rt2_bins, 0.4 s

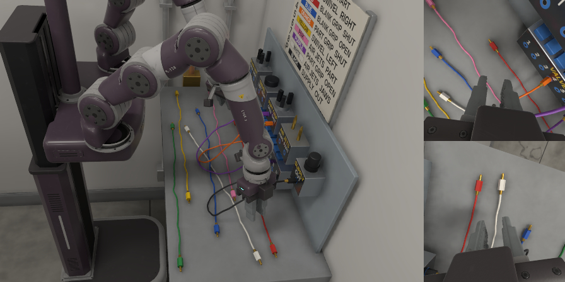R 446 -376 118, 11 -17 -98, -88 -47 -2, 26. L 436 73 159, 33 32 -89, 70 -71 0, 24. Base. Camera 175 -955 888, 16 74 -65, 99 -13 9

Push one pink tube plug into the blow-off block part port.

0 126 134 79 130 133 82 186 126 201 106 132 123 178 189 128 128 128
